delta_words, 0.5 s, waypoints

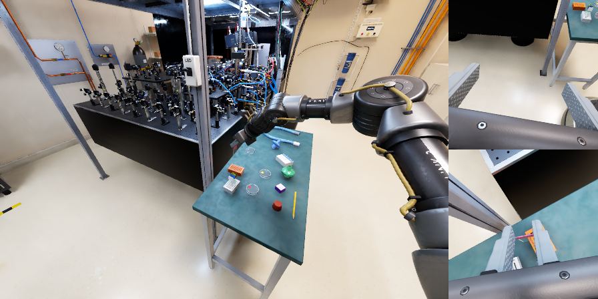R 53 382 609, -45 77 45, 71 0 71, 24. L -583 229 83, 33 55 77, 85 18 -50, 110. Base. Head -8 34. Camera 576, 0 56 83, 100 0 0

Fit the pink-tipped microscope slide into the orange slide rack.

R right 4 down 41 away 20 ccw 16 close 5 L right 0 B500500500
